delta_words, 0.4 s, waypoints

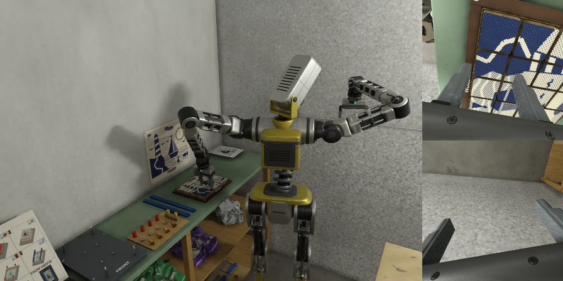R 722 550 1669, 0 100 0, -96 0 28, 110. L -74 854 1616, 9 99 14, -82 -1 57, 56. Base. Camera 920, -2 35 94, 100 6 0

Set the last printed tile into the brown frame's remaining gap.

R right 0 L left 84 up 74 near 37 cw 22 B500500500
